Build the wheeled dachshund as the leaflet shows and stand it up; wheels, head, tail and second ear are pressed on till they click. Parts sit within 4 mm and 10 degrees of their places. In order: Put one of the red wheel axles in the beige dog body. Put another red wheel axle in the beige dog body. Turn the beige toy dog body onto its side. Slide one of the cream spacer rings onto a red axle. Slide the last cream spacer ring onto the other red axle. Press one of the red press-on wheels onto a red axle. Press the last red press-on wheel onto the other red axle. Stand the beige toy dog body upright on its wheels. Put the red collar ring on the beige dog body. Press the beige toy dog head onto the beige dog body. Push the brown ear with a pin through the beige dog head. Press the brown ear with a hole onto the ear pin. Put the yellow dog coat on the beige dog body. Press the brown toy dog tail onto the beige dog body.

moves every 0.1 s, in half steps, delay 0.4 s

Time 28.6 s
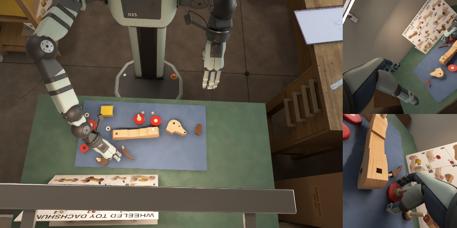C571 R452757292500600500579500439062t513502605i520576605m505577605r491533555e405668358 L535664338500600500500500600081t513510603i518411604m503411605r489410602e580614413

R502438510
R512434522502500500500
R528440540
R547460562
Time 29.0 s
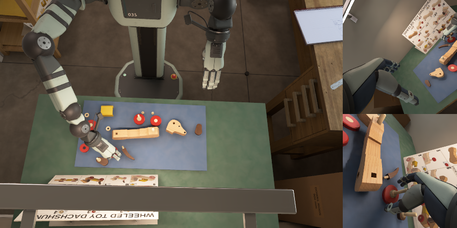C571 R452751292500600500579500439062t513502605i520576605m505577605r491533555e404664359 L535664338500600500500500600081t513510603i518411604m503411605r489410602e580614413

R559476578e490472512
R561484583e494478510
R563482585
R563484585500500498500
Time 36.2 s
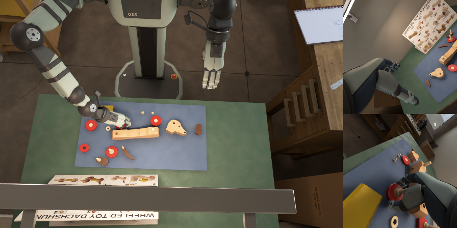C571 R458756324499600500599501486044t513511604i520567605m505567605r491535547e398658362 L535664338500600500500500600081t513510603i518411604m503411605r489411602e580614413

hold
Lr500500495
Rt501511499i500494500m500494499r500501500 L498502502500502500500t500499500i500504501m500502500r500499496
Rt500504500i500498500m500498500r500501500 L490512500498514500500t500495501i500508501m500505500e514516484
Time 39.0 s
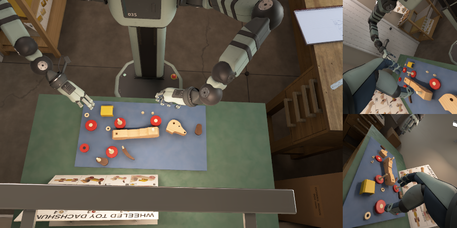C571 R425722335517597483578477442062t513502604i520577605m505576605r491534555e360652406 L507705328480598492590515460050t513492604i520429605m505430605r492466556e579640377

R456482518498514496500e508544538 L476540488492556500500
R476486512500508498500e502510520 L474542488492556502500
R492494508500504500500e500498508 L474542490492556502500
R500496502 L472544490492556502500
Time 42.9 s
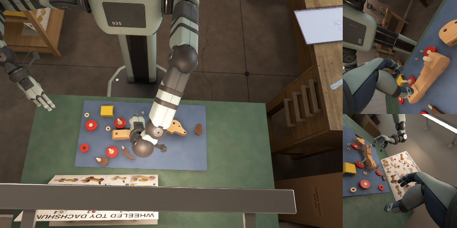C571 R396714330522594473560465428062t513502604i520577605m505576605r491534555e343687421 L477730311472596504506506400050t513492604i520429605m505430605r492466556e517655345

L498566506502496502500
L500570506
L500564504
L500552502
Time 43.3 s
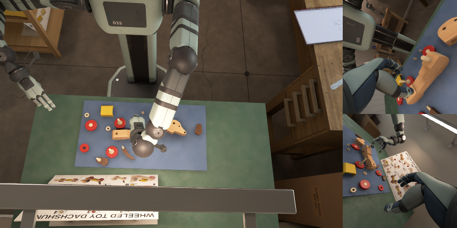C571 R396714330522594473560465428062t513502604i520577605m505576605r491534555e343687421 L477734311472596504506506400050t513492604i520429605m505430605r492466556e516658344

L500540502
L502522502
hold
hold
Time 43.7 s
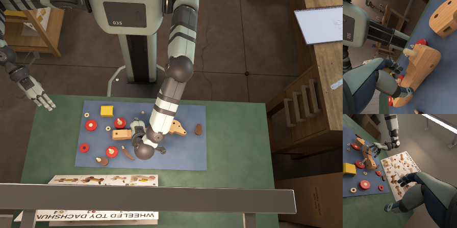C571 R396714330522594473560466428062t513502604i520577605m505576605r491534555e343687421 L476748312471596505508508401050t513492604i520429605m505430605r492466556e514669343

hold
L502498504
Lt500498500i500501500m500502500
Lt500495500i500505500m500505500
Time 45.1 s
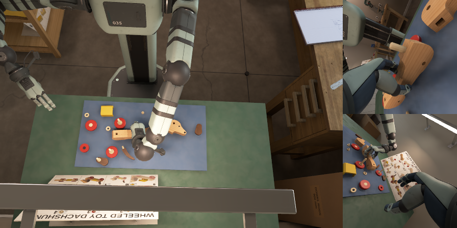C571 R396714330522594473560465428062t513502604i520577605m505576605r491534555e343687421 L476754312471596505508508401032t513484605i520439606m505439605r492466556e513674344

Lt501483495i499509497m500510497
Lt501484496
Lt501484496i499510498r500500498
Lr500500498
Lr500500498
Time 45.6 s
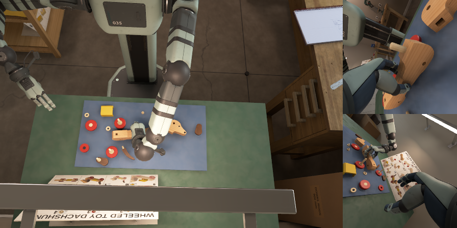C571 R396714330522594473560465428062t513502604i520577605m505576605r491534555e343687421 L476754311471596505508508401028t513482604i520441605m505441605r492466555e513674344

hold
L502496504r500500498
L502480504
L502464502500498500500
L502458502504486496500t501483496m499508498r500499498
L500464504510472492500
L498470502514458488500
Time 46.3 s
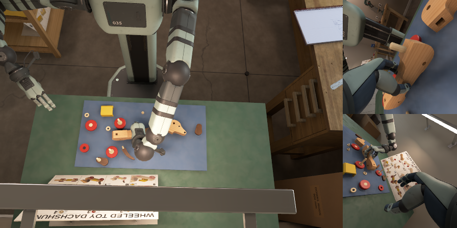C571 R396714330522594473560465428062t513502604i520577605m505576605r491534555e343687421 L476754312471596505508508401027t513481604i520442605m506441605r492466551e513674344

L498476502516452486500
L498480502518450484500r500499499
L496480502520450484500
L496480500520450484500
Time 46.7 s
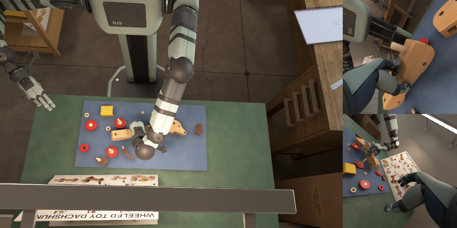C571 R396714330522594473560465428062t513502604i520577605m505576605r491534555e343687421 L476747311474596505518511402027t513481604i520442605m505442605r492465548e516668343

L498480500520450482500
L498482500520450482500
L498482500520450482500
L496484500522450482500
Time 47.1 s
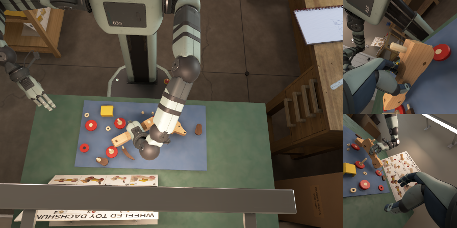C571 R396714330522594473560465428062t513502604i520577605m505576605r491534555e343687421 L475743311483598511552518417027t513481604i519442605m505442605r492464547e521666343

L496484500524452482500
L496486500524452482500
L494486498524454480500
L494486498526454480500
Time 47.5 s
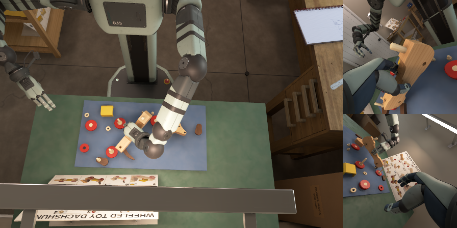C571 R396714330522594473560465428062t513502604i520577605m505576605r491534555e343687421 L474739311491597521580520444027t513482604i519442605m505442605r492464547e526664343

L494488498524458482500
L498492500516472490500
hold
hold
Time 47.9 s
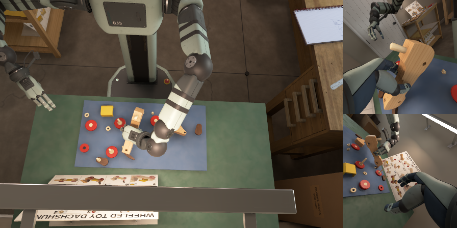C571 R396714330522594473560465428062t513502604i520577605m505576605r491534555e343687421 L473737311495594535597513478027t513482604i519442605m505442605r492464547e530663344

hold
L498494502510482492500
L494492498522464484500
L492490498528456480500
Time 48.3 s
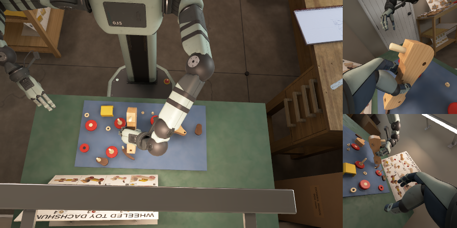C571 R396714330522594473560465428062t513502604i520577605m505576605r491534555e343687421 L472735310495589545600506499027t513481604i519442605m505442605r492464547e531664344

L492492498530456480500
L492492496530456480500
L492494496530456482500
L492494496532458482500
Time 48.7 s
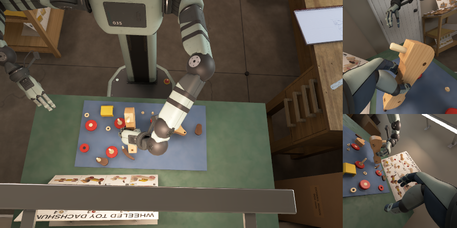C571 R396714330522594473560465428062t513502604i520577605m505576605r491534555e343687421 L471734310494586551599500512027t512481604i519442605m505442605r492464547e532664344

L492494498532458482500
L490496498534458482500
L492496498534458482500
L490498498534460482500
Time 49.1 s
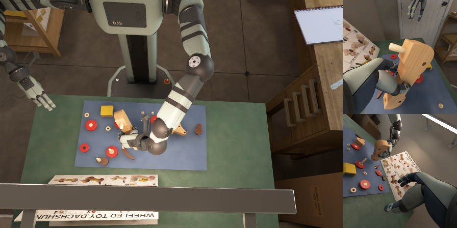C571 R396714330522594473560465428062t513502604i520577605m505576605r491534555e343687421 L469733309487574566589480540027t512481604i519442605m505442605r492464547e531665344

L490498498534460484500
L490500500536460484500
L492498500536460484500
L492498500538460486500
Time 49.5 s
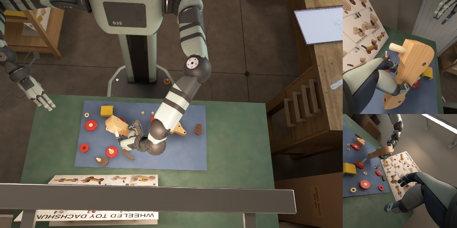C571 R396714330522594473560465428062t513502604i520577605m505576605r491534555e343687421 L467732308474559577570457557027t512481604i519442605m505442605r492464547e529666344

L492498500538462486500
L490498500538462486500
L490498500538462488500
L490500502538462488500
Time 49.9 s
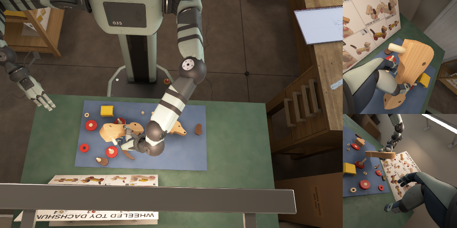C571 R396714330522594473560465428062t513502604i520577605m505576605r491534555e343687421 L464732308458542580546434559027t512481604i519442605m505442605r492464547e525669343

L490500502538462488500e468518502
L490502502540462490500t503483496e470520502
L490508504540462492500e474524502
L494512506540462492500e484524502
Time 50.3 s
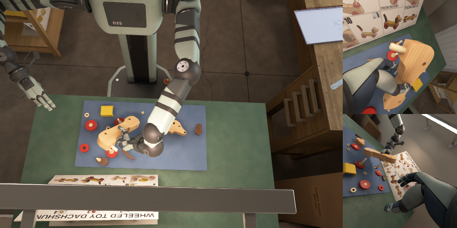C571 R396714330522594473560465428062t513502604i520577605m505576605r491534555e343687421 L461731307439526575523415547027t512481604i519442605m505442605r492464547e521671343

L498516508540464492500e490524502
L502520506532472494500
L504524506520482496500
L504516506510492498500
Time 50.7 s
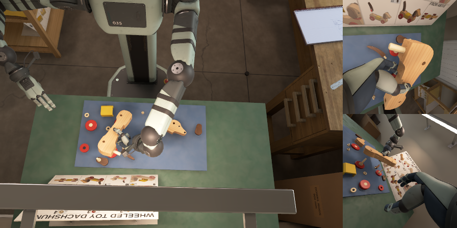C571 R396714330522594473560465428062t513502604i520577605m505576605r491534555e343687421 L458732306422511561505403525027t513481604i519442606m505442605r492464547e516675343

hold
hold
hold
hold
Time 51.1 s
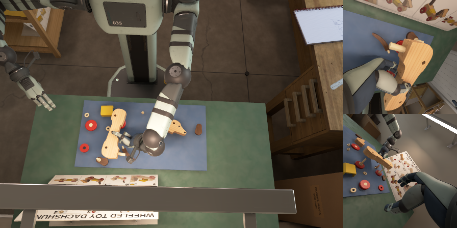C571 R396714330522594473560465428062t513502604i520577605m505576605r491534555e343687421 L457736306411503546497400502027t514481604i519441606m505442605r492464547e515680344

hold
L502496506t500484495
hold
hold
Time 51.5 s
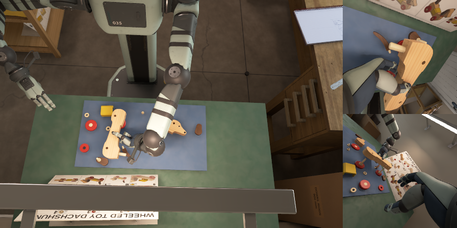C571 R396714330522594473560465428062t513502604i520577605m505576605r491534555e343687421 L457737306411503545497400500027t514481604i519441606m505442605r492464547e515681344

L502498506
hold
hold
L502502506498500500500
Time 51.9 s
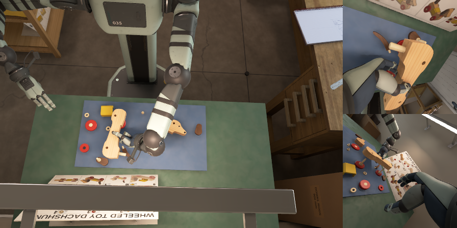C571 R396714330522594473560465428062t513502604i520577605m505576605r491534555e343687421 L457737306411503545497400500027t513481604i519441606m505442605r492464547e515680344

L502506508496500498500
L502508508
L502508508496502498500e508504500
L502510508496502498500e510504500
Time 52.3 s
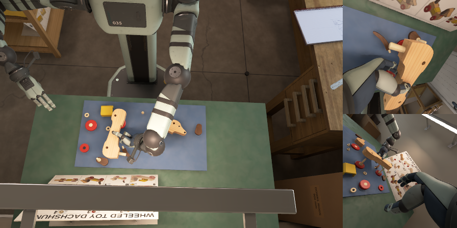C571 R396714330522594473560465428062t513502604i520577605m505576605r491534555e343687421 L457737306411503545497400501027t513481604i519441606m505442605r492464547e515681344

L502508508496502498500e510502498
L502508508496500498500
L502508508496500498500
L502510506498500498500
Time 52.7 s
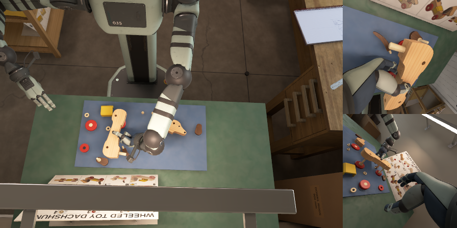C571 R396714330522594473560465428062t513502604i520577605m505576605r491534555e343687421 L457740307411506546495400503027t513481604i519441606m505442605r492464547e516682344

L502510506
L502498504500500500500
Lt498483497i500508498
L502496504t498482496
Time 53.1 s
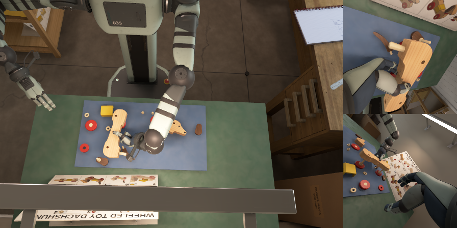C571 R396714330522594473560465428062t513502604i520577605m505576605r491534555e343687421 L457742307412508546494400506027t514481604i519441606m505442605r492464547e519683344

hold
hold
hold
hold
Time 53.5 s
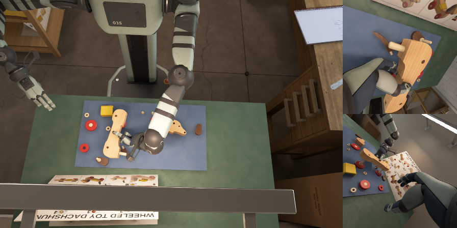C571 R396714330522594473560465428062t513502604i520577605m505576605r491534555e343687421 L457742307412508546494400505027t514482604i520442605m505443605r492464547e518683344

L500496504
L500494504
L502492504496502502500e514496500
L504494504490504504500e530498500
L506498504490504506500
L504506504
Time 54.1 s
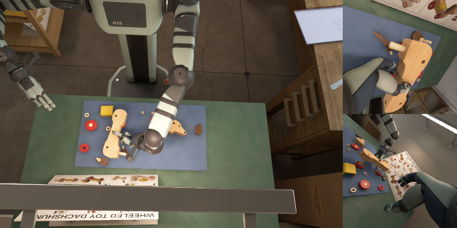C571 R396714330522594473560465428062t513502604i520577605m505576605r491534555e343687421 L457742307412508546494400505027t514482604i520442606m505442605r492464547e518683344

L502510504
L500512504t497484496
L502498504
hold
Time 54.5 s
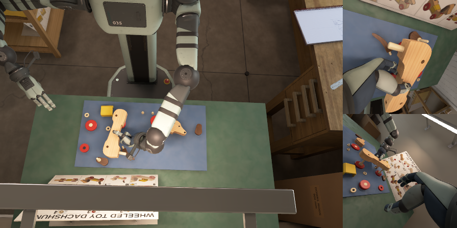C571 R396714330522594473560465428062t513502604i520577605m505576605r491534555e343687421 L457741307412508547497401510027t514482604i520442606m505442605r492464547e523682344

Lt495481496m501505498
hold
Lt495483496
hold
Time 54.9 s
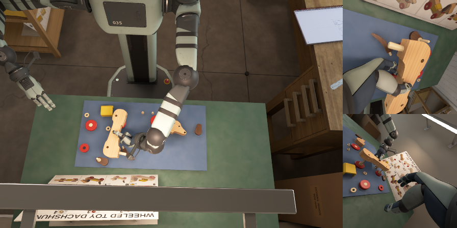C571 R396714330522594473560465428062t513502604i520577605m505576605r491534555e343687421 L457742308412508547497401510027t515483604i520442605m505444605r492464547e522683344

hold
L504498502494500504500
L506500502488502508500
L508504502488502508500
L506508502
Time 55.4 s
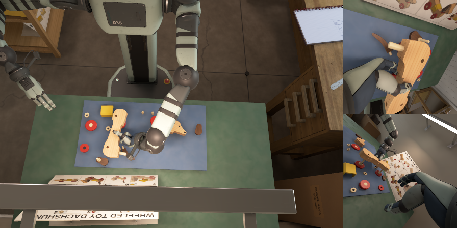C571 R396714330522594473560465428062t513502604i520577605m505576605r491534555e343687421 L457742308412508547497401510027t515482605i520442606m506443605r492464547e522683344

L502512502
L500496504500500500500
hold
Lt494481495m500504499
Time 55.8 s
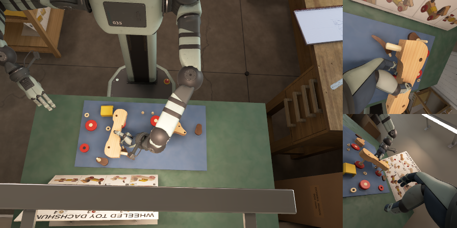C571 R396714330522594473560465428062t513502604i520577605m505576605r491534555e343687421 L458742307412506548501401515027t515482605i520441606m506443605r492464547e526684344

hold
hold
hold
hold
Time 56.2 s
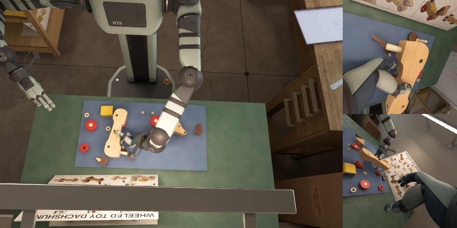C571 R396714330522594473560465428062t513502604i520577605m505576605r491534555e343687421 L458742307412506548501401515028t513483605i520442605m506444605r492464547e526684344

L500494504496502500500
L500490504
hold
Lt498483496m499506498
hold
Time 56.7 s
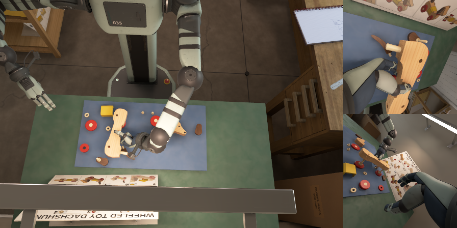C571 R396714330522594473560465428062t513502604i520577605m505576605r491534555e343687421 L458742307412506548501401515028t513483604i520442606m506443605r492464547e526684344

hold
L502498502500502494500
L500500498500506486500
L498502496498506484500t499482495m500507497
L500506498
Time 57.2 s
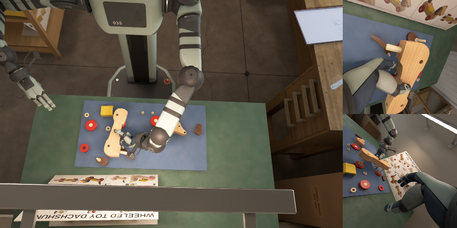C571 R396714330522594473560465428062t513502604i520577605m505576605r491534555e343687421 L458741307413507549501401516028t512482604i520442606m506443605r492464547e526684344

L504510500
L506510502
L504496504500500500500
Lt498481496m500504499
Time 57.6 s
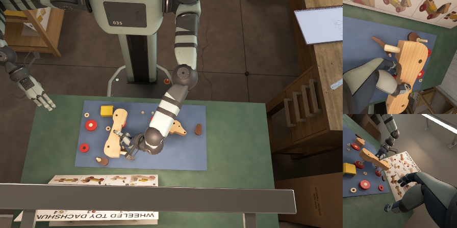C571 R396714330522594473560465428062t513502604i520577605m505576605r491534555e343687421 L457742307415513551495401515028t512482604i520442606m505443605r492464547e520681344

hold
hold
Lt499483496m499506497
hold
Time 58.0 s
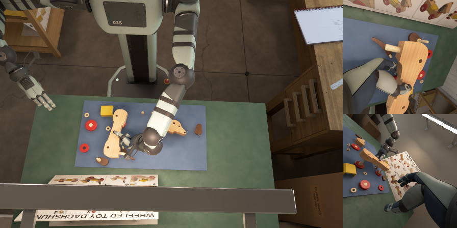C571 R396714331522594473560465428062t513502604i520577605m505576605r491534555e343687421 L457742307415513551494401515028t513483604i520442606m506444605r492464547e518681344

L502498502
L502496502498500500500
L502494502496500500500
L500492504492502500500
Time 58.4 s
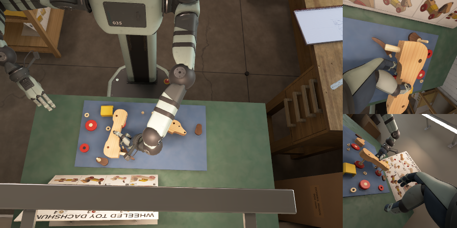C571 R396714330522594473560465428062t513502604i520577605m505576605r491534555e343687421 L457742307415513551493401515028t513482604i520441606m506443605r492464547e519680344

L500496504490504500500
L502502504492504500500t502483496i499510497m500508498
L502506502
L502510502
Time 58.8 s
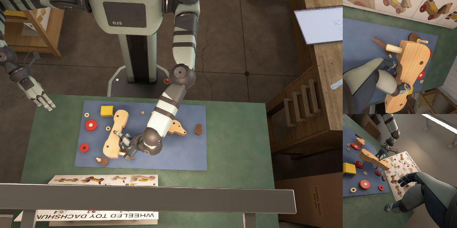C571 R396714330522594473560465428062t513502604i520577605m505576605r491534555e343687421 L457742306415514551493401516028t511482604i520441606m505442605r492464547e519680344

L502510504
L502512504
L502496504m500505499
hold
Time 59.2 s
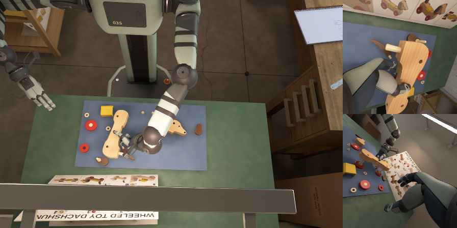C571 R396714330522594473560465428062t513502604i520577605m505576605r491534555e343687421 L457742306417516553494402520028t512482604i520441605m505443605r492464547e520680344

hold
hold
hold
hold
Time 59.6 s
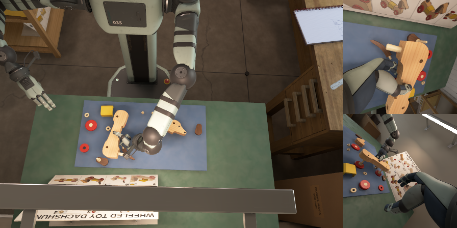C571 R396714331522594473560465428062t513502604i520577605m505576605r491534555e343687421 L457743306417516553494402521028t514484605i520443605m505445605r492464547e520681344

L502496504
L502492504
L504492504500498502500
L506494504500494506500
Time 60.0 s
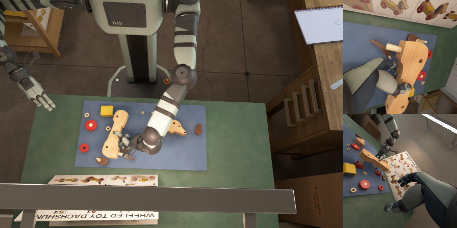C571 R396714330522594473560465428062t513502604i520577605m505576605r491534555e343687421 L457743306417516553494402520028t513483605i520442605m506444605r492464547e520680344

L506500504500494506500
L506506504
L502508504
L500510504
